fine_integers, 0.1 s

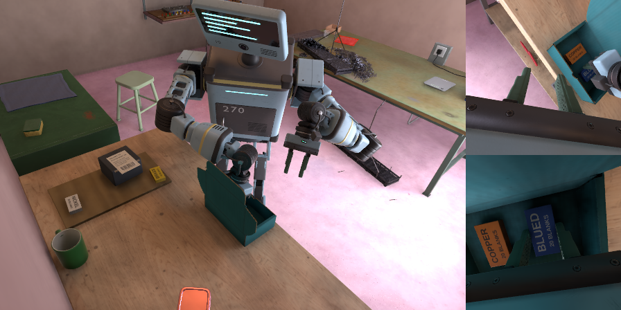R 552 -10 924, 18 -18 -97, -69 -72 1, 39. L 493 195 1067, 56 -16 -82, -6 -99 15, 40. Base. Camera 1307 43 1772, -77 -5 -63, -11 99 5
55217,-1049,92415,28041,-11180,3567,3912,49270,19467,106747,28480,-171,8734,3996,0,0,0

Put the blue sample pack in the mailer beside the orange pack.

55215,-1049,92215,28034,-11199,3582,5412,49262,19468,106740,28481,-171,8735,3996,5,12,-1
